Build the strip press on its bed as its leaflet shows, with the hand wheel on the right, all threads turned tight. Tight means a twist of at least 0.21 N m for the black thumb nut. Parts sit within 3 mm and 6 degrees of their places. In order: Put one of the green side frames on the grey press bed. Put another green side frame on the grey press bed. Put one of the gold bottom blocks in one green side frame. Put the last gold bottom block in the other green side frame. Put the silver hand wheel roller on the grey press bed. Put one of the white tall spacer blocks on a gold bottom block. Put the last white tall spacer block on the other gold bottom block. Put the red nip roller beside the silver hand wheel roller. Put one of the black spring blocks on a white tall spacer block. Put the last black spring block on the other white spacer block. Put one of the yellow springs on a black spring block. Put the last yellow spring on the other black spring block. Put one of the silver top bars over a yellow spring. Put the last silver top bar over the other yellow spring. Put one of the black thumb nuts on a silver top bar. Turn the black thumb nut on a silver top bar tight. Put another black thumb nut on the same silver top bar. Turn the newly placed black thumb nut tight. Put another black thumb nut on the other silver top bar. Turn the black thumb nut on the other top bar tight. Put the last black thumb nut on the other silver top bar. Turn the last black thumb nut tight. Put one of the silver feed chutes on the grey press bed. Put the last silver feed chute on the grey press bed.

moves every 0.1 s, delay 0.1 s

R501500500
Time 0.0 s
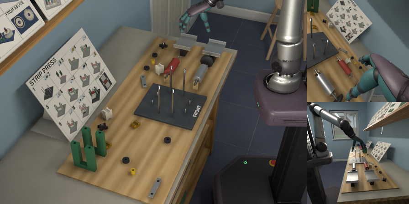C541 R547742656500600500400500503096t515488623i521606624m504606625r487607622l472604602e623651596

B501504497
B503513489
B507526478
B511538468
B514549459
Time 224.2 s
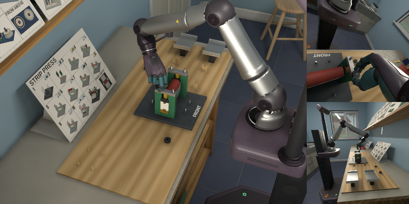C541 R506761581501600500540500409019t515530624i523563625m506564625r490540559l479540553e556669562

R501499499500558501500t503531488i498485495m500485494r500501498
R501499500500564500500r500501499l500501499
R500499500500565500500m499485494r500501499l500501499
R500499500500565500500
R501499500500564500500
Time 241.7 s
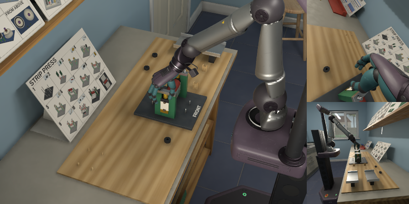C541 R510766562500600500406500466043t515518624i523575626m506576625r490540566l479539560e586652538

R511549455500472500500
R510546460500475500500
R507539472500483501500
R505531485499490501500
R503519495
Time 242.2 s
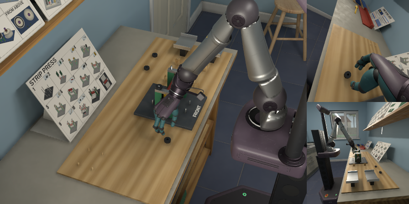C541 R514787544501600500425501433043t515518624i523575626m506576625r490540566l479539560e568658542

R502509499500499500500
hold
hold
hold
R501507501
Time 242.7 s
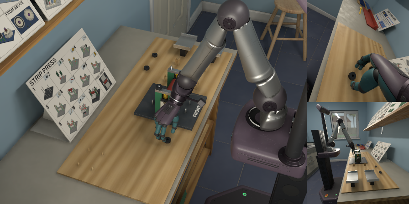C541 R515792542500600500427501431043t515518624i523575626m506576625r490540566l479539560e563661543

R501514501
R501519501
R501518501
R501512501
hold
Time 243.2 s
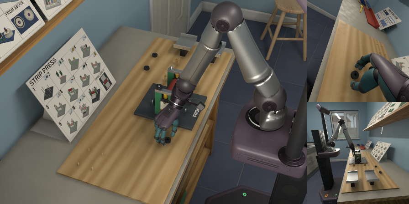C541 R515797542501600500427501431043t515518624i523575626m506576625r490540566l479539560e558664545

hold
Rt500506500i500493500m500494500
Rt500512500i500488500m500488500
Rt500508500i500495500m500492500
Rt501509499i500495499m500496499r500500499l500500499
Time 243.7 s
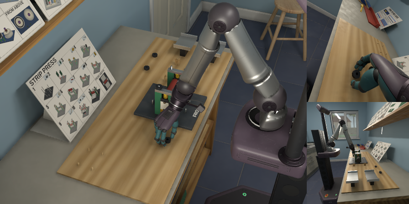C541 R515799543500600500427501431032t515523625i524569626m506570625r490540566l479539560e557665546

Rt500503500i500497500m500497500r500500499l501500500
Rt501507498i500494499m500496499l500500499
Rt501515495i499491497m499492497r500500497l500501498
Rt502521493i498489496m499491496l501500497
Rt502517495i498491497m500493497r500500497l501501497
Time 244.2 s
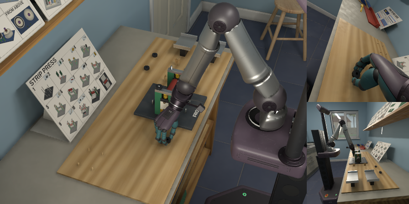C541 R515799543500600500427501431020t515529624i524565625m506564625r490540565l479539558e557665546

Ri499490498m500493498r500500497
Rl500500498
Rt501515496r500500497l500500498
Rt501513496i498492497m500494498l500500498
Rt501511497m500496498r500501497l500501498
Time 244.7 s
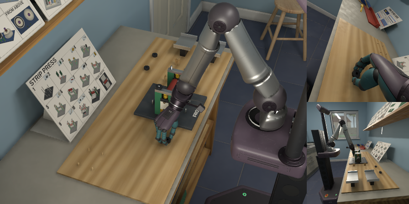C541 R515799543500600500427501431019t515530624i524564626m506563625r490540560l479540554e557665546

R501498500t501508498i499495498m500497499l500501498
R501488500t501507498m500498499r500501498l500501498
R501475500t501509498m500497499r500501498
R501458503499497501500t501510498i499494499l500501499
R502446507499492500500t502511498m500496499r499501499
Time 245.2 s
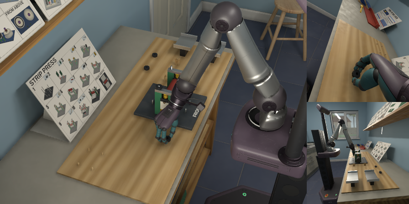C541 R515796542500600500427501431020t515529624i524564625m506564625r490541557l478541551e560663545

R503439515499484500500t502511497r499502499
R504440522500477499500t501509497
R505448528500471499500t501508498m500497499r500501500
R506457531500468499500t500506499i499495499
R507466532500467499500
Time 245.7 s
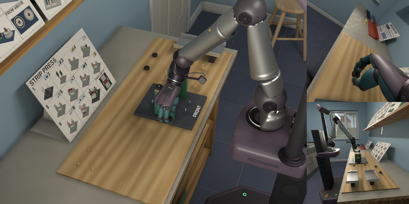C541 R516770550500600500450500413020t515529624i524565626m506564625r490543556l478542551e576655542

R507472532500467499500m500498499
R506477531500467499500t501506498
R505479531499466499500t501505499i500496499r500499501l501499501
R505481531499466498500t501504499i500497499m500499500r500499502
R505482531500467499500t501506499i499496499l501499502
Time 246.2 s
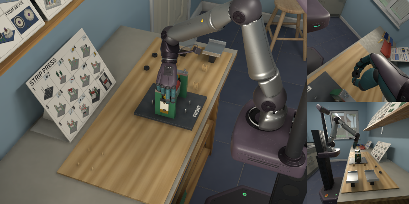C541 R518759563501600500497500400021t515528624i524564626m506564625r490543556l478541551e570658546

R505484530500468499500l500500501
R506487527500471499500t501508498i499495499m500497499
R504498520500478499500
R503508513500486499500t500506499
R502511506
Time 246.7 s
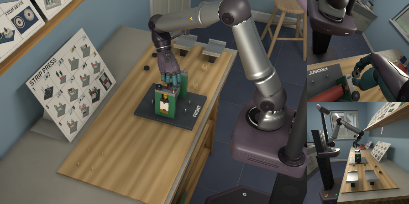C541 R520753574502600500537500407021t515529624i524565626m506564625r490542558l478541553e565661550

hold
R501502500t501505499i500496499m500498500
Rr500500501l501500501
Rt501504499i500497499m500499500r500499502l501499502
Rt500503499r500499503
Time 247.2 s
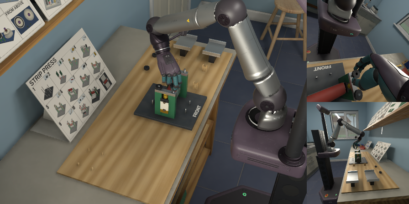C541 R520756576503600500542499409021t515528625i524564626m506564626r490542558l478541553e563662551

R501501499501499501500t500502499i499498499r500499503l500499502
R502502499501499502500l500500502
Rt501505499i499497499m500499499r500500502l500500502
Rt501509498i499496499m500498498r499500500l501500500
Rt501511498i499495499m500497499r500501497l500501498
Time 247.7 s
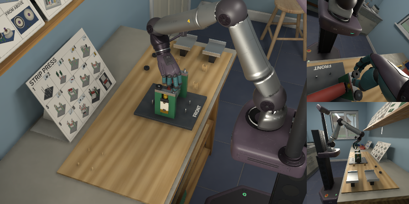C541 R520757575501600501543501410022t515527624i524564625m506563625r490541562l478540556e563662550

Rt501512498i499494499m500496499
Rt501512497l500501498
R501500500t501509498r500501497l500501498
R501502500t501506498i499494498m500497498l500501498
R501505500t500504499i500495499m500498499l500500499
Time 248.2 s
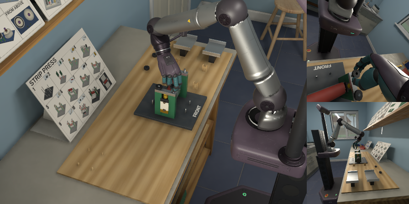C541 R520757575501600501543501409020t515529624i524565626m507564625r490542558l478541553e563662550

R501506500t500503499i500496499r500499501l501499501
R501507500t501505499m500499500r500499502
hold
R501502500r500500501l500500501
hold
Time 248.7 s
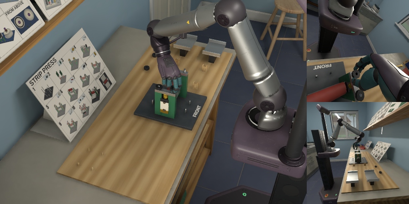C541 R520760575501600501543501409021t515528624i524564626m507564625r490542559l479541553e562662551

hold
R501502500500500499500
R501504500500504499500
R501504500500523499500
R501502500501545500500
R501500500501561501500
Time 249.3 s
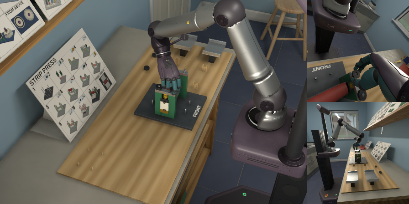C541 R520761575502600501530500404021t515528624i524564626m507564625r490542559l478541554e562663551

R501500500501564502500t501504499i499498499r500500501
R501500500500546501500t500501500i500499500m500499500r500500501
R501500500500525501500t500499500i500502500m500501500r500500499
R501500500t501497500i500504500m500504500r500500499
Rt501495500i500506500m500506500
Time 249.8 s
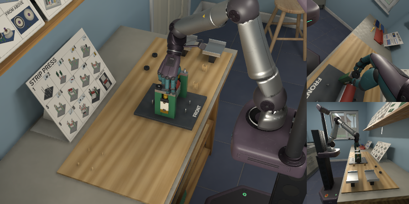C541 R520761575502600501462501407023t514526625i524565626m507564625r490542560l478541554e571658548

Rt501485500i500516500m500516500r500500502l500500502
Rt500488500
Rt500493500i500509500
Rr500500502l500500502
hold
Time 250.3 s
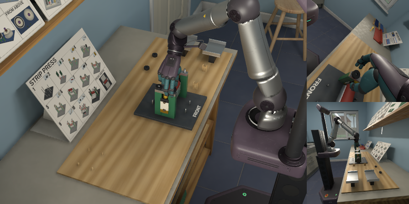C541 R520761575502600501462501408052t515513625i524581626m507580625r490542562l478541557e572657548

R501500499r500500502
R499501494499500501500r500500502l500500501
R498502488499500502500
R501501483r500500502
R505501481r500499502l501498502
R506500482
